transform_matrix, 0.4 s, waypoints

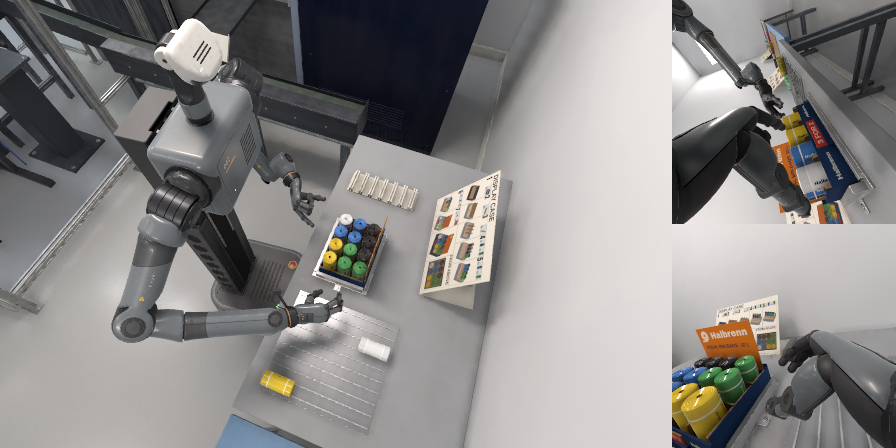R 437 -203 107, 25 78 -57, 96 -12 26, 51, tips 17 13 124, 27 80 125, 6 80 124, -13 40 67. L 310 97 107, 94 -9 -33, 5 99 -12, 71, tips 17 13 122, 29 -106 123, 6 -44 74, -13 -40 66. Base. Camera 535 -560 1275, -11 47 -88, 97 26 2
right matrix: -0.138 0.959 0.248 0.437 0.610 -0.116 0.784 -0.203 0.780 0.259 -0.569 0.107; gripper: 0.051; thumb: 0.017 0.013 0.124; index: 0.027 0.080 0.125; middle: 0.006 0.080 0.124; ring: -0.013 0.040 0.067
left matrix: -0.333 0.052 0.942 0.310 -0.094 0.992 -0.088 0.097 -0.938 -0.118 -0.325 0.107; gripper: 0.071; thumb: 0.017 0.013 0.122; index: 0.029 -0.106 0.123; middle: 0.006 -0.044 0.074; ring: -0.013 -0.040 0.066
base: 0.000 0.000 0.000

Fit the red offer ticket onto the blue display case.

right matrix: -0.136 0.958 0.251 0.436 0.610 -0.119 0.783 -0.203 0.780 0.259 -0.569 0.107; gripper: 0.050; index: 0.027 0.081 0.125; ring: -0.013 0.040 0.066
left matrix: -0.330 0.050 0.943 0.309 -0.095 0.992 -0.086 0.103 -0.939 -0.118 -0.322 0.115; middle: 0.006 -0.044 0.075; ring: -0.013 -0.040 0.067
